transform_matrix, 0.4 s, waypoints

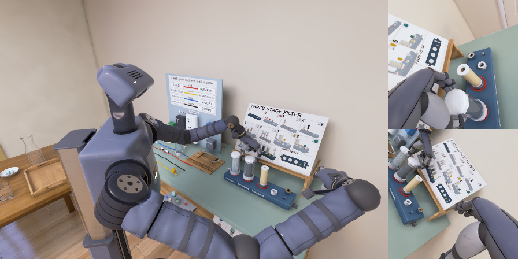R 697 -140 260, 29 31 -91, 22 90 38, 96, tips 15 -12 123, 21 106 124, 4 106 125, -13 107 122, -28 104 102. L 592 224 173, 0 0 -100, -94 33 0, 45, tips 16 -16 124, 24 -76 125, 6 -76 125, -10 -40 62, -21 -39 56. Base. Camera 213 -602 742, 9 91 -41, 99 -12 -3
right matrix: -0.931 0.224 0.288 0.697 0.312 0.899 0.307 -0.140 -0.191 0.375 -0.907 0.260; gripper: 0.096; thumb: 0.015 -0.012 0.123; index: 0.021 0.106 0.124; middle: 0.004 0.106 0.125; ring: -0.013 0.107 0.122; little: -0.028 0.104 0.102
left matrix: -0.328 -0.945 -0.003 0.592 -0.945 0.328 0.005 0.224 -0.004 0.005 -1.000 0.173; gripper: 0.045; thumb: 0.016 -0.016 0.124; index: 0.024 -0.076 0.125; middle: 0.006 -0.076 0.125; ring: -0.010 -0.040 0.062; little: -0.021 -0.039 0.056
base: 0.000 0.000 0.000

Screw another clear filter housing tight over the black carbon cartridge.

right matrix: -0.931 0.225 0.288 0.698 0.312 0.899 0.306 -0.141 -0.190 0.375 -0.907 0.260
left matrix: -0.912 -0.410 -0.006 0.593 -0.410 0.912 0.007 0.224 0.002 0.008 -1.000 0.172; gripper: 0.031; thumb: 0.015 -0.029 0.122; index: 0.023 -0.070 0.124; middle: 0.006 -0.069 0.123; ring: -0.010 -0.040 0.057; little: -0.021 -0.039 0.053
